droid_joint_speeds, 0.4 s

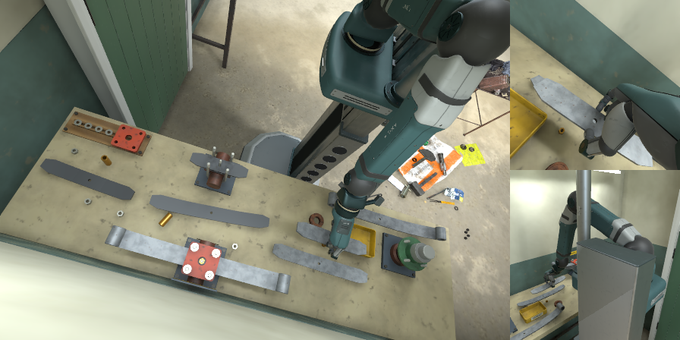R joints -99 56 108 -21 11, -47 548 114, -12 0 -99, 0 100 0, 25, tips 17 20 108, 17 73 108, 6 45 63. Torso joints 824. Base. Camera 316 740 866, -9 -41 -91, -95 -25 21

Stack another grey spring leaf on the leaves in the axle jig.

[0.02, -0.45, 0.76, -0.31, -0.01, 0.90, 0.000, 0.000, 0.000, 0.000, 0.000, 0.000, 0.000, 0.000, 0.000, 0.000, 0.000, 0.000, 0.000]
